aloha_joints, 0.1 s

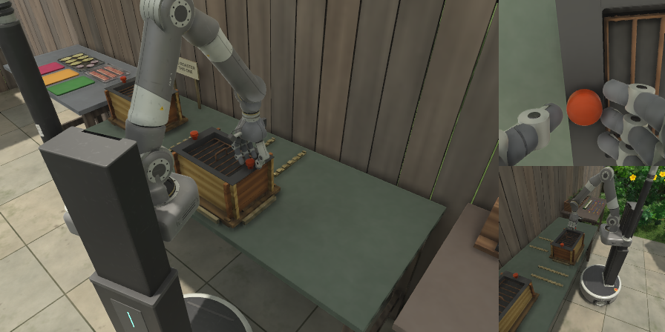R joints 21 16 0 128 -11 42 -95, 442 -143 239, -1 0 -100, 44 90 0, 38, tips 0 -32 176, 30 29 178, 0 30 178, -30 29 178. Torso joints 827. Base. Camera -545 -602 1016, 72 35 -59, 41 -91 -4
[0.364, 0.288, 0.007, 2.232, -0.196, 0.728, -1.652, 0.25, 0.000, -0.032, 0.176, 0.030, 0.029, 0.178, 0.000, 0.030, 0.178, -0.030, 0.029, 0.178, 0.827, 0.000, 0.000, 0.000]

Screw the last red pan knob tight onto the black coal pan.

[0.364, 0.288, 0.006, 2.232, -0.195, 0.728, -1.649, 0.23, 0.000, -0.029, 0.176, 0.030, 0.025, 0.178, 0.000, 0.027, 0.178, -0.030, 0.025, 0.178, 0.827, 0.000, 0.000, 0.000]
